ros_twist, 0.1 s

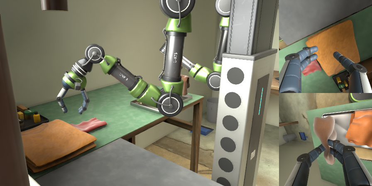R 435 -314 164, 8 -34 -94, -3 94 -34, 0, tips 0 -6 147, 12 10 148, -12 10 147. L 351 514 187, 7 12 -99, 47 87 14, 40, tips 0 29 145, 12 -28 147, -12 -28 147. Base. Camera -462 975 534, 66 -68 -30, -72 -69 -1

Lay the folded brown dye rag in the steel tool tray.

right_twist: {linear: {x: 0.001, y: -0.039, z: -0.047}, angular: {x: 0.00, y: 0.00, z: 0.00}}
right_gripper: {position: 0.001}
right_thumb: {thumb_x: 0.000, thumb_y: 0.000, thumb_z: 0.000}
right_index: {index_x: 0.000, index_y: 0.000, index_z: 0.000}
right_middle: {middle_x: 0.000, middle_y: 0.000, middle_z: 0.000}
left_twist: {linear: {x: 0.000, y: 0.000, z: 0.000}, angular: {x: 0.00, y: 0.00, z: 0.00}}
left_gripper: {position: 0.040}
left_thumb: {thumb_x: 0.000, thumb_y: 0.000, thumb_z: 0.000}
left_index: {index_x: 0.000, index_y: 0.000, index_z: 0.000}
left_middle: {middle_x: 0.000, middle_y: 0.000, middle_z: 0.000}
cmd_vel: {linear: {x: 0.000, y: 0.000}, angular: {z: 0.00}}
